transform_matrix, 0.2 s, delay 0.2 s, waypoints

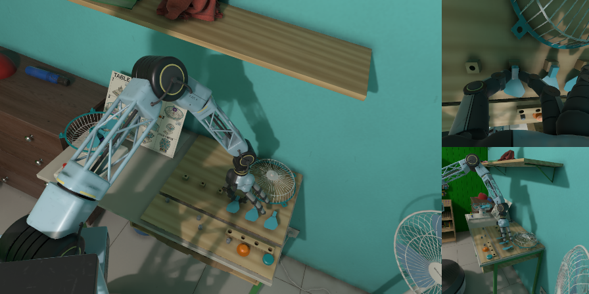R 418 -610 48, -6 -9 -99, -55 -83 11, 12, tips 0 -20 176, 30 125 157, 0 16 179, -30 124 157. Camera -314 -244 1151, 67 -22 -71, -18 -97 14
matrix: 0.830 -0.554 -0.056 0.418 -0.557 -0.826 -0.089 -0.610 0.004 0.105 -0.994 0.048; gripper: 0.012; thumb: 0.000 -0.020 0.176; index: 0.030 0.125 0.157; middle: 0.000 0.016 0.179; ring: -0.030 0.124 0.157

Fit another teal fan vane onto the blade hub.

matrix: 0.835 -0.547 -0.060 0.418 -0.550 -0.831 -0.084 -0.610 -0.004 0.103 -0.995 0.058; gripper: 0.000; thumb: 0.000 -0.013 0.174; index: 0.030 0.119 0.163; middle: 0.000 0.008 0.176; ring: -0.030 0.117 0.163
